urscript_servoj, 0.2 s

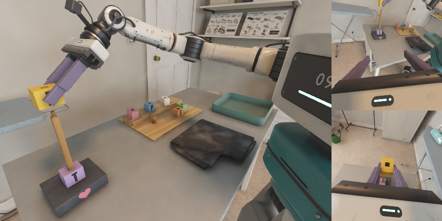R joints 94 34 -76 69 -77 58 -20, 688 -93 1113, 47 60 -64, 79 -61 1, 40. L joints 7 61 22 102 -62 91 -31, 420 325 1052, 29 -82 -50, -80 -49 33, 128. Torso joints 347. Base. Camera 404 257 1254, 1 -90 -44, -100 -2 2
servoj([1.6470, 0.5896, -1.3344, 1.1958, -1.3486, 1.0174, -0.3442]) # right
rq_move(176) # right
servoj([0.1179, 1.0628, 0.3920, 1.7753, -1.0821, 1.5907, -0.5330]) # left
rq_move(0) # left
set_torso([0.347])
set_base([0.000, 0.000, 0.0000])

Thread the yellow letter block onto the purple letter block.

servoj([1.6191, 0.5970, -1.3379, 1.2138, -1.3558, 0.9906, -0.3462]) # right
rq_move(205) # right
servoj([0.1170, 1.0624, 0.3932, 1.7754, -1.0822, 1.5909, -0.5328]) # left
set_base([0.000, 0.000, -0.0002])
